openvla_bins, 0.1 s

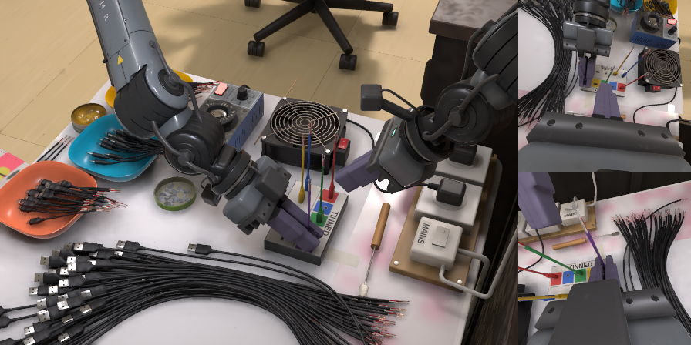R 70 90 963, 75 63 21, -37 66 -65, 8. L 120 8 922, -58 38 72, 38 -65 66, 0. Base. Camera 780, -2 -71 -70

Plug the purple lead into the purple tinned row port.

128 127 127 128 128 128 0 128 128 128 128 128 128 0 128 128 128
